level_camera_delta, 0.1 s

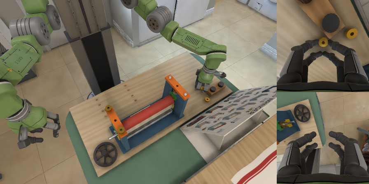R -323 537 196, 0 100 0, -94 0 -33, 33, tips 18 -25 147, 18 24 146, -18 24 147, -18 -24 146. L 322 771 534, 0 100 0, -23 0 -97, 20, tips 18 19 146, 18 -17 146, -18 -8 143, -18 7 143. Base. Camera 800, -2 83 55, 100 3 0

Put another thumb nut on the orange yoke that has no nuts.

R500500500500500500499t500500500i500500500m500500500r500500500 L500498499500500500486t500493498i500511497m500501500r500499500 B500500500
